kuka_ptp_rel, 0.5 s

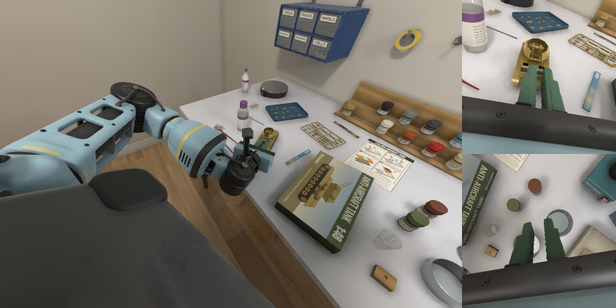R joints 119 55 -60 98 -94 90 7, 599 -292 202, 36 24 -90, 57 -82 0, 16. L joints 115 46 -110 124 -6 -89 -71, 591 223 53, 95 18 -27, 19 -98 1, 8. Torso joints 281. Base. Head 40 47. Camera 213 51 431, 52 44 -73, 64 -77 0

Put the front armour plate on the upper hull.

L: PTP_REL {A1 -0.06, A2 -0.17, A3 0.23, A4 -1.69, A5 0.12, A6 1.53, A7 -0.01}
L: GRIP(8.0)
